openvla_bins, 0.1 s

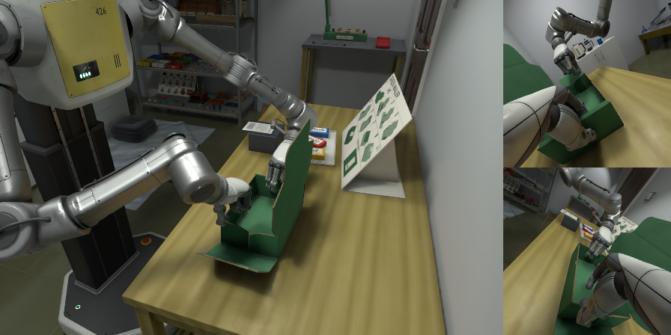R -49 119 836, 2 78 63, 61 -51 61, 9, tips 17 33 122, 18 68 123, 7 47 75, -11 45 65. L 67 60 1021, -16 92 37, 39 -29 88, 4, tips 16 -37 135, 24 -58 133, 6 -57 132, -11 -47 58. Base. Camera 1403, 0 -84 -54

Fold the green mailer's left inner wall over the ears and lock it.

127 124 127 127 131 129 24 128 128 128 128 128 128 128 128 128 128 127 129 128 128 128 128 128 128 0 128 128 128 128 128 128 128 128 128 128 128 128 128 128 128
